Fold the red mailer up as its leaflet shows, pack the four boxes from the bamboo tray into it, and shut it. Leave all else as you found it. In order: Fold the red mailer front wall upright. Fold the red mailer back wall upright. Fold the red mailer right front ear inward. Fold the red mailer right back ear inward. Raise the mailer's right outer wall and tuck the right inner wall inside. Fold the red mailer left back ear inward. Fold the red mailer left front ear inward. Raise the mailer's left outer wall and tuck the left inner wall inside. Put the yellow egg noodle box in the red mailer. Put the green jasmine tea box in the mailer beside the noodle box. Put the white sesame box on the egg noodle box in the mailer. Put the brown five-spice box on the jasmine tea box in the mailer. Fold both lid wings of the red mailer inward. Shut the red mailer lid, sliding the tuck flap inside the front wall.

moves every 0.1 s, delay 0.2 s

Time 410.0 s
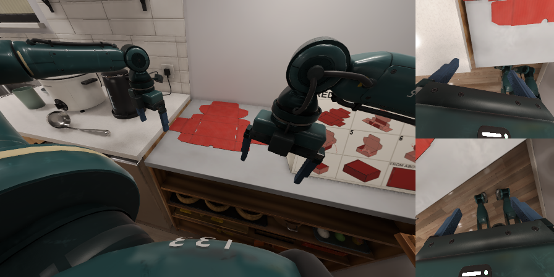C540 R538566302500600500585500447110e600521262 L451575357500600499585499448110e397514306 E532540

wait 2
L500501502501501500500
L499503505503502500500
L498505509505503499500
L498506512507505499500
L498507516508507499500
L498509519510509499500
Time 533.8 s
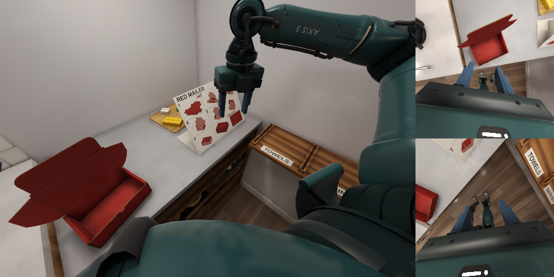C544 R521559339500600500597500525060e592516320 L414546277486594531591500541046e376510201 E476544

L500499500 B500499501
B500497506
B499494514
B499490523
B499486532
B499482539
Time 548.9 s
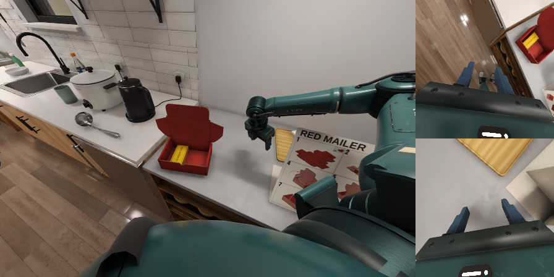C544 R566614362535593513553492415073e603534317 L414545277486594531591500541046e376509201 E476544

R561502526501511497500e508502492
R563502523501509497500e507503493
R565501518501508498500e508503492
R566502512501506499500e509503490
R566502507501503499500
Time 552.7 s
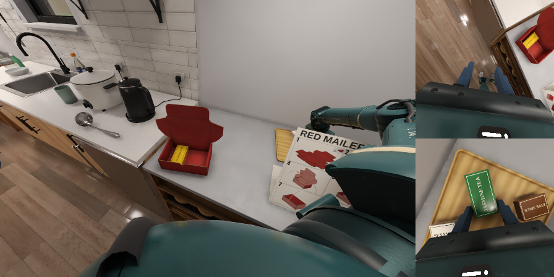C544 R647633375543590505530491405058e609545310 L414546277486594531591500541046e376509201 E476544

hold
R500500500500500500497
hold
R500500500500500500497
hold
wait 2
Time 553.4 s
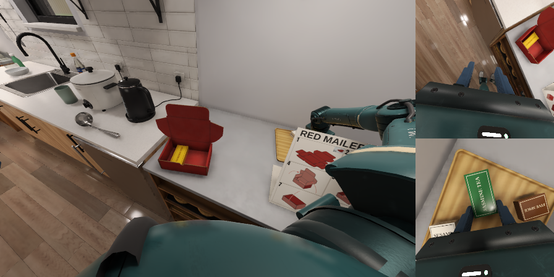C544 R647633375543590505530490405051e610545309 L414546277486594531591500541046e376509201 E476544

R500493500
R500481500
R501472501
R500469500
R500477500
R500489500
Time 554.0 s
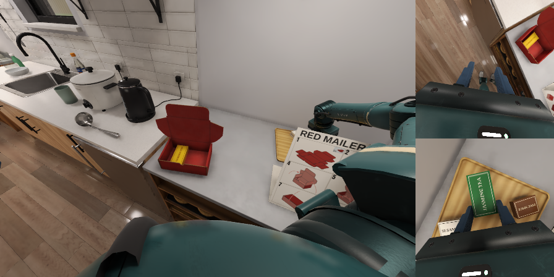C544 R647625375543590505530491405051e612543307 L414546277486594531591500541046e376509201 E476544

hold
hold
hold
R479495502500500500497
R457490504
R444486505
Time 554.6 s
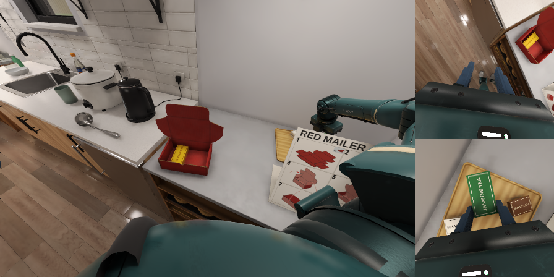C544 R647620375543590505530490405050e614541304 L414546277486594531591500541046e376509201 E476544

R442486504
R440486503500499500500
R439488500500498500500
R439489496500496500500
R438490490500494500500e491493510 Le500500499
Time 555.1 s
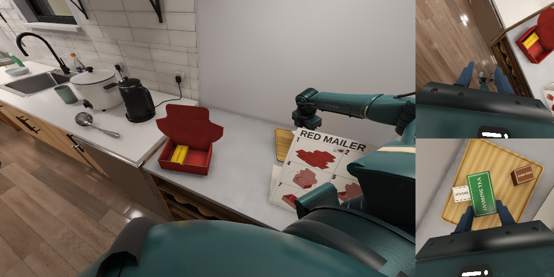C544 R619614377543590505531491405050e613539306 L414545277486594531591500541046e376509201 E476544

R438492485500492500500
R439494480500490500500
R440496476499488500500
R440497473499487500500
R441498472500486501500
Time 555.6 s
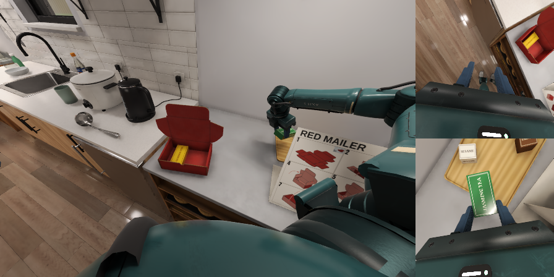C544 R587609371543590511542491410050e609537311 L414545277486594531591500541046e377509201 E476544

R440498471500486501500e481496517
R441498471499486500500e475494521
R441498471499486500500e470496523
R441498471500486500500e465495524
R440498472500486501500
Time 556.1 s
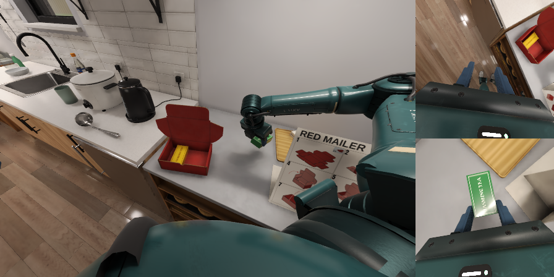C544 R552608355538590522565491425050e596535321 L414545277486594531591500541046e377509201 E476544

R440499477500485501500
R439499483500483500500
R437499493500482500500
R437501501499481501500
R439501508499481501500
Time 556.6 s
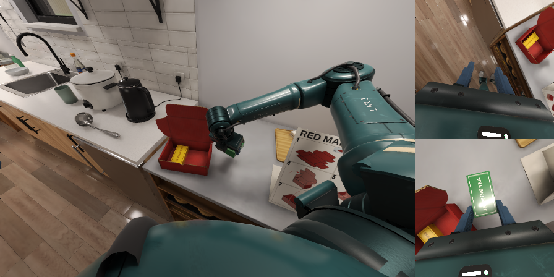C544 R523607344531590531582491443050e577534331 L414546277486594531591500541046e377509201 E476544

R442503511500481501500
R450513512500483501500e460504502
R462526510500487501500
R480538507501493501500
R494545504
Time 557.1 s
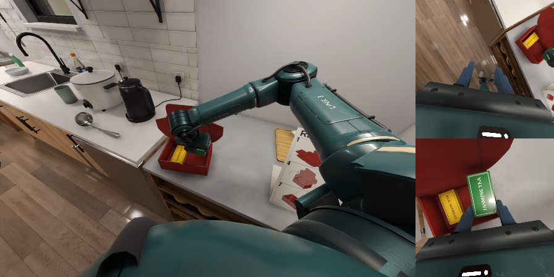C544 R492609347519590538596492473050e552535335 L414545277486594531591500541046e377509201 E476544

R501541503
R501530502500500500500
R500521501
R500516500
R501510500
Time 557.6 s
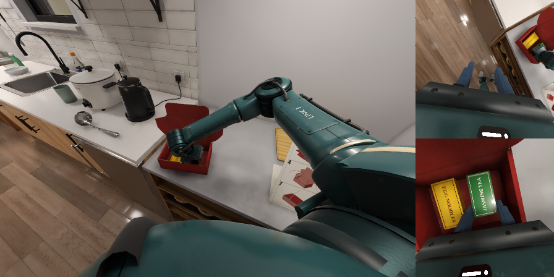C544 R487628350516590540597492479050e545545335 L414544277486594531591500541046e377509201 E476544

hold
hold
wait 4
R501499500
hold
hold
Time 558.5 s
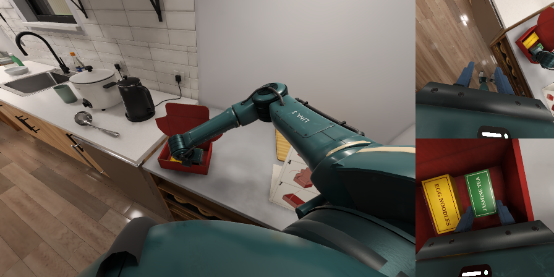C544 R487632350516590540598492479050e544547334 L414544277486594531591500541046e377509201 E476544

hold
R499500500500500500510
hold
hold
hold
R501489500
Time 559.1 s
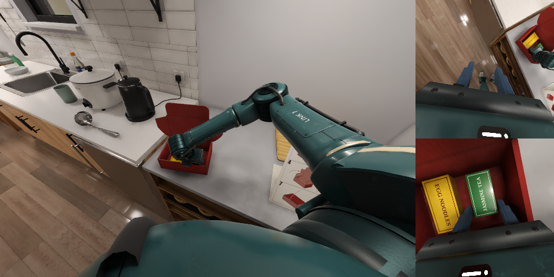C544 R487632350516590540597492479060e544547334 L414544277486594531591500541046e377509201 E476544

R501468500
R509455499
R526456497500501500503
R545469496500502500506
R561484495500502500500
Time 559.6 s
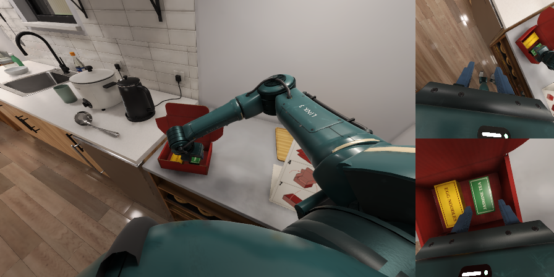C544 R489621349516590540598492479060e548541335 L414544277486594531591500541046e377509201 E476544

R570494495500503500504
R571496497500504500500
R569496506500506500503
R566496520500509501500
R561496534501512501503e548498470
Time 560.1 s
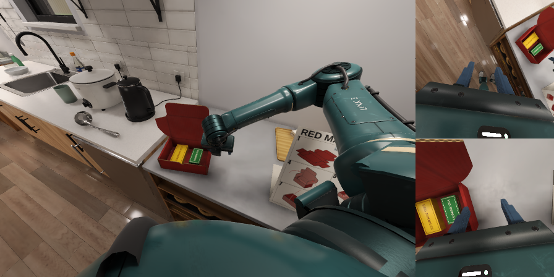C544 R519612347517590540597493475070e579534330 L414544277486594531591500541046e377509201 E476544

R555495544501515502500
R551495549501516502503
R551495551501517502500
R552496548501517502500
R557498543501518502500
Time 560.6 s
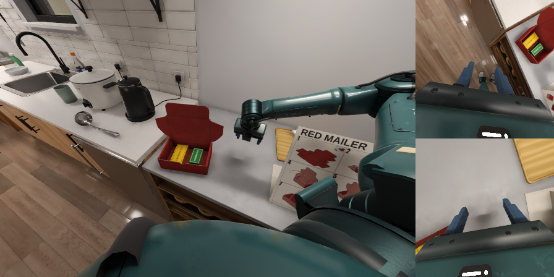C544 R551609365522591536589497454079e603535316 L414544277486594531591500541046e377509201 E476544

R561501535502518502500
R565504529503519502500e507502493
R567506522503520501503e506502494
R568508517502520501500e505502494
R569510513502519502500
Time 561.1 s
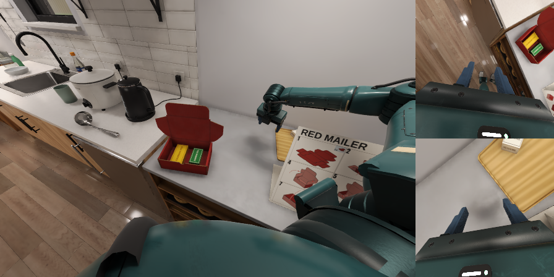C544 R582609385529591530569501428079e608536312 L414544277486594531591500541046e377509201 E476544

R569509512503519502500
R566509512503519502500
R558508511502517501500
R542506508502512500500
R519502504501505500500
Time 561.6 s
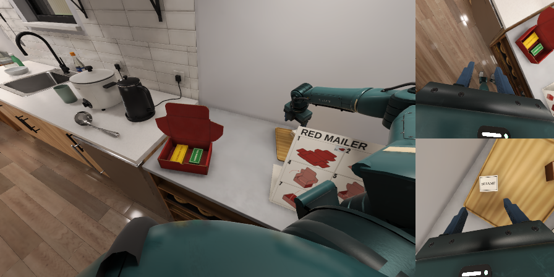C544 R618614393535591522539507408082e608539311 L414544277486594531591500541046e377509201 E476544

R503500501
hold
hold
hold
hold
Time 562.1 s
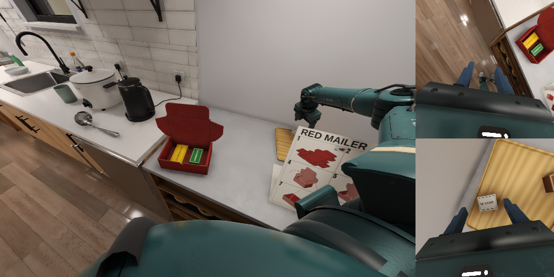C544 R629615395537591519529508405082e606540314 L414544277486594531591500541046e377509201 E476544

R500501500
hold
hold
R499500501
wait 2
Re499495502
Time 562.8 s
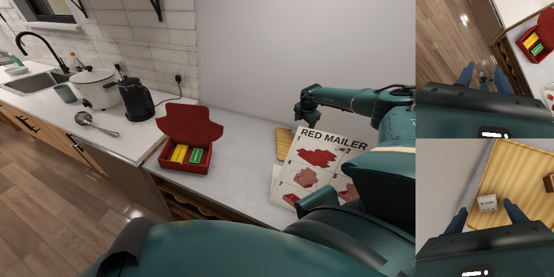C544 R629615395537591519529508405082e606540314 L414544277486594531591500541046e377509201 E476544

hold
Re497492503 Le501499500
hold
R500499500
hold
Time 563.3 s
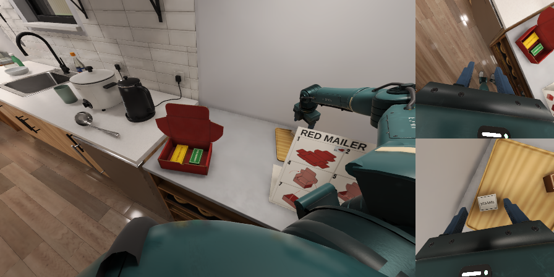C544 R629616395537591519529508405082e605539315 L414545277486594531591500541046e377509201 E476544

hold
hold
R500514500500501500500
R500528501
R500534501500501500500e490520508
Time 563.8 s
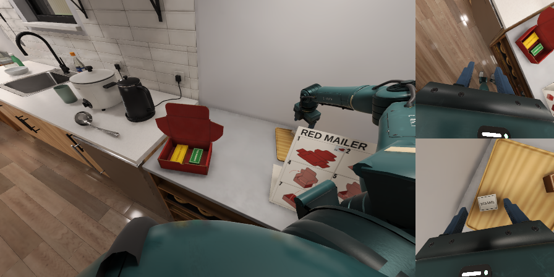C544 R629616395537591519529508405082e605538315 L414544277486594531591500541046e377509201 E476544

R500531501
R500524499
R499516500
R500509500
hold
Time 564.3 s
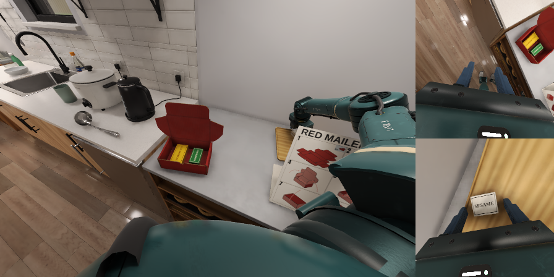C544 R629630395537591519528508404082e600545318 L414544277486594531591500541046e377508201 E476544

hold
R500499500500500500481
hold
hold
hold
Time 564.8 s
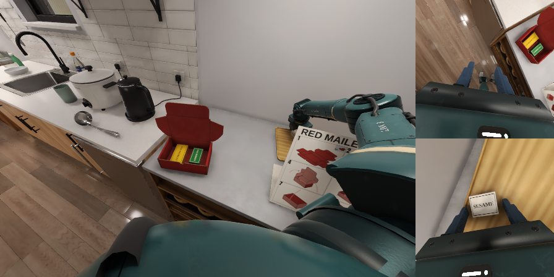C544 R629631395537591519528508404072e599547319 L414544277486594531591500541046e377508201 E476544

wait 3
R500500500500500500497
hold
R500500500500500500497
hold
R500500500500500500497
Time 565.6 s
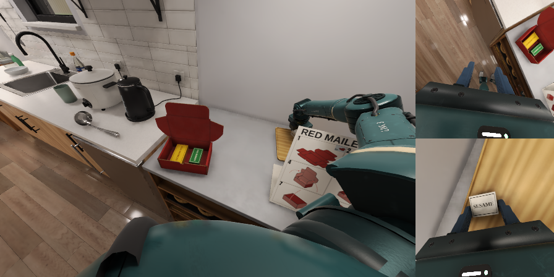C544 R629631395537591519528508404060e599547319 L414544277486594531591500541046e377508201 E476544

hold
R500498500
R500487500
R500475500
R500470500
R500472500
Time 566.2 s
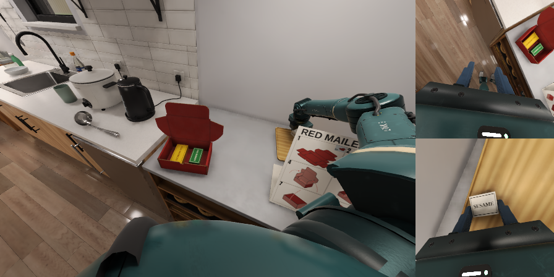C544 R629629395537591519528508404056e600546318 L414544277486594531591500541046e377508200 E476544

R500483500
hold
hold
hold
R478495496500493500500
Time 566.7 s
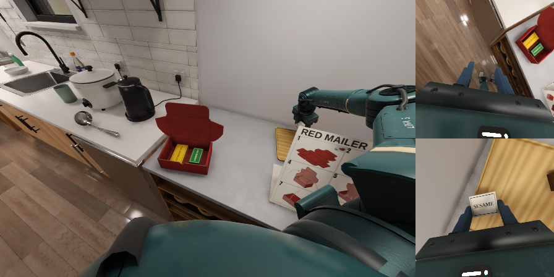C544 R629619395537591519528508404056e604541315 L414544277486594531591500541046e377508201 E476544

R455490492500487500500
R441486489500483499500
R437486488500481499500
R435487488499480500500
R436488488499481500500e500493499
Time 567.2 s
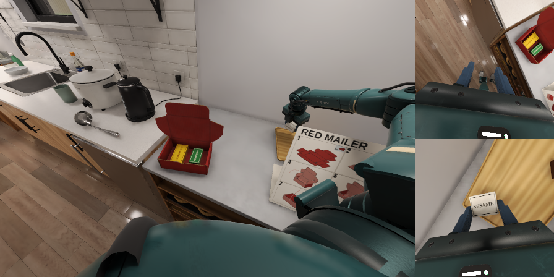C544 R610615392534591525546508412056e608538311 L414544277486594531591500541046e377508201 E476544

R435488486499481500500e497492503
R436489482499480500500e496494504
R439493475499481500500e497497503
R442496469500482500500e497498503
R445499463500482500500e497498503
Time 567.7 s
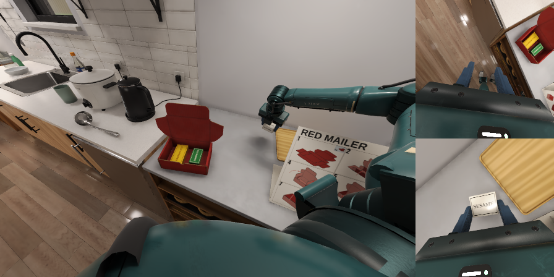C544 R576609384523591535574507433056e609535310 L414544277486594531591500541046e377508201 E476544

R448501459499482500500
R451504454499483499500
R453505453500484500500
R452505455500485500500
R449505460499486500500e471496524
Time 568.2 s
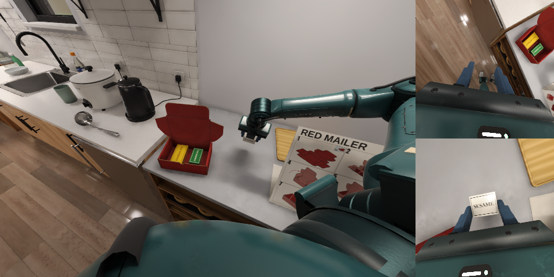C544 R548610363512591540592505460056e607535313 L414544277486594531591500541046e377509201 E476544

R444504473499489500500e456493532
R440503486499492500500e447494534
R438503499499495500500e442498531
R439503508500497500500e441499525
R438501512500498500500e440499520
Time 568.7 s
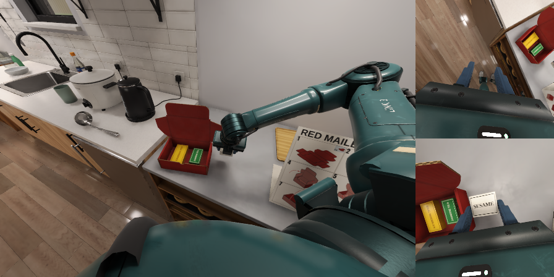C544 R519612348504591541598505480056e589533326 L414544277486594531591500541046e377509201 E476544

R438500513500498501500 Le499499500
R438501513500498501500
R440503513
R439503513500498500500
R445508512
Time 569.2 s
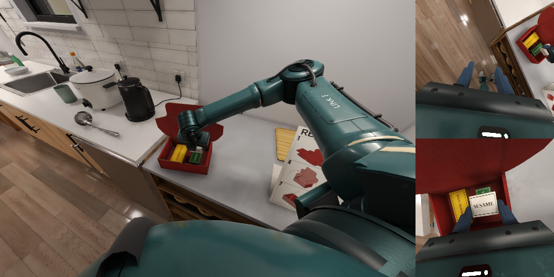C544 R487612354503591541598505483056e557534335 L414544277486594531591500541046e377509201 E476544

R464519508
R486529504
R499528502
R501519501
R500509500
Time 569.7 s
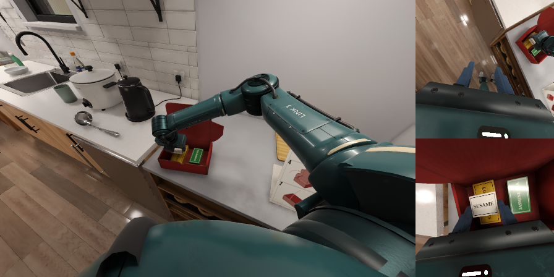C544 R467621358503591541599504484056e535541333 L414544277486594531591500541046e377509201 E476544

R500503500
hold
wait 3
R501499500
hold
hold
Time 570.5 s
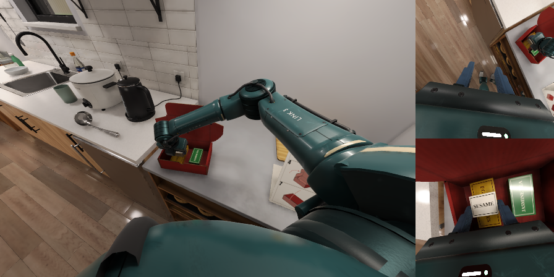C544 R468625359502591541599505484056e534544333 L414544277486594531591500541046e377509201 E476544

hold
R500500500500500501508
hold
hold
hold
R501489500
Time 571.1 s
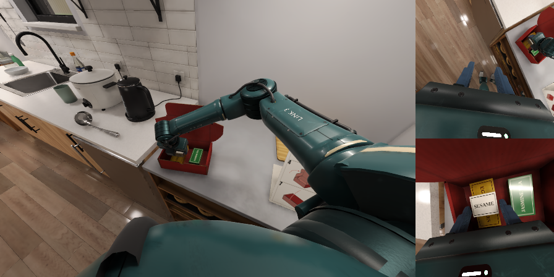C544 R468625359501591541599506484064e535544333 L414544277486594531591500541046e377509201 E476544

R503470500e507478503
R518463497e520472504
R544476492500501499500e542478505
R564489489500503499503e558486503
R571495488500503500500
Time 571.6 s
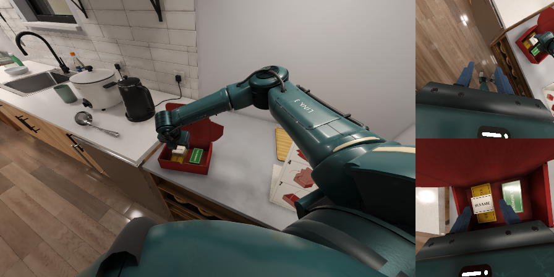C544 R473614358501591541599506484064e539537334 L414544277486594531591500541046e377509201 E476544

R572496487499503500500
R571496487499503499500
R572496491500505499500
R572497497500509500500
R571497506499515500500
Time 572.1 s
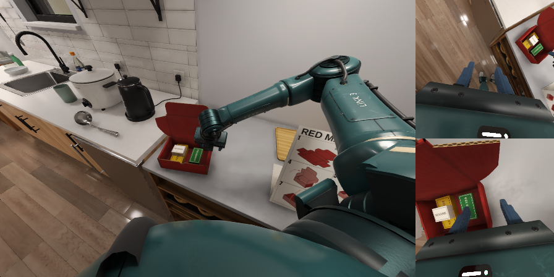C544 R509610351504591541598505479067e573531332 L414543277486594531591500541046e377508201 E476544

R568497516498521500503e547500470
R566496525498526500500e536500473
R565496531498530500500
R564496532498531500500
R564496533499531500500
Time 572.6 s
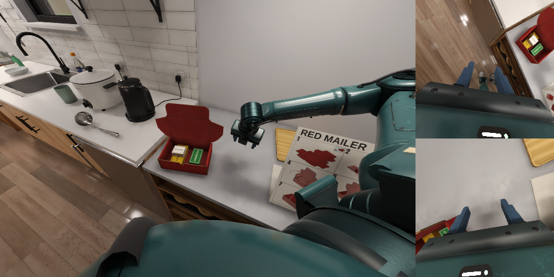C544 R549609360518592534581505442070e605534315 L414545277486594531591500541046e377509201 E476544

R565496531499531500500
R565497528498533501500
R568499520498536501500
R568501509499538501500
R570504497500541502500
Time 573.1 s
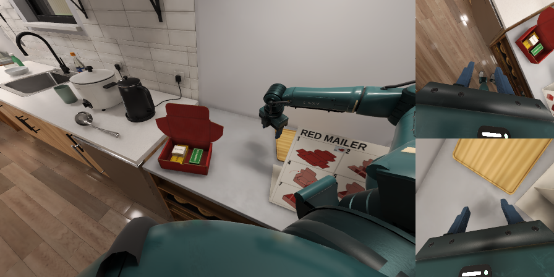C544 R584608374531594515534503406070e610536309 L414545277486594531591500541046e377509201 E476544

R568507485500543502500
R566509476500544502500
R563510472500543502500
R562509470500543502500
R562510469500543502500
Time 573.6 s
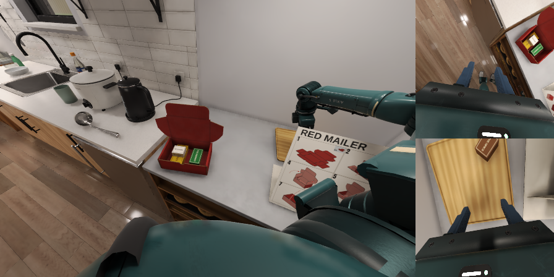C544 R616611367530595492465503406070e615538303 L414545277486594531591500541046e377509201 E476544

R558510470501540502500
R552509473501537502500
R539506481500527502500
R519502492500513501500
hold
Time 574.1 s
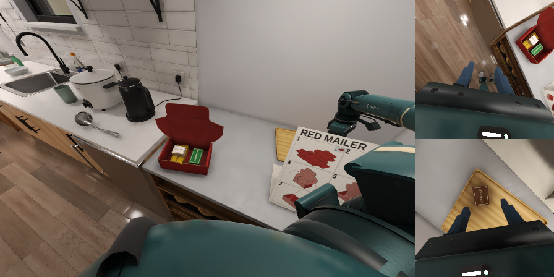C544 R646615352513596476411500454070e619540296 L414545277486594531591500541046e377509201 E476544

R499500500
hold
R500508500
R501521499500501500500
R501531499
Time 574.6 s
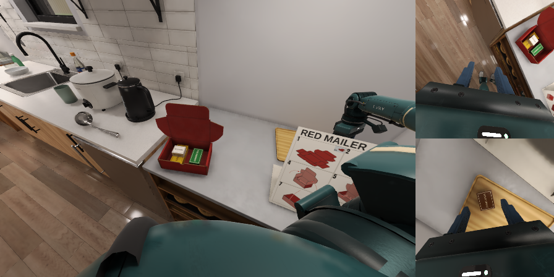C544 R649617351511596475409500460070e619541298 L414545277486594531591500541046e377509201 E476544

R501532499
R500528499500500500500
R500521500
R500513500
hold
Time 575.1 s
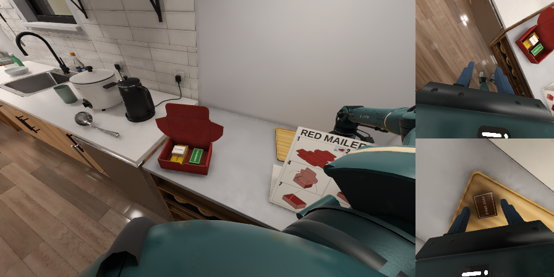C544 R649630350511596475408500461070e615544303 L414545277486594531591500541046e377509201 E476544

hold
hold
R500500500500500500482
hold
hold
hold
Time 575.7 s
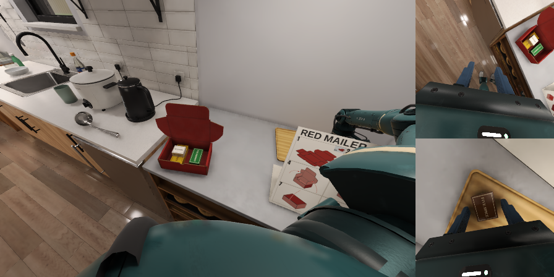C544 R649632350511596475408500460069e614545304 L414545277486594531591500541046e377509201 E476544

hold
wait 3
R500500500500500500497
hold
R500500500500500500497
hold
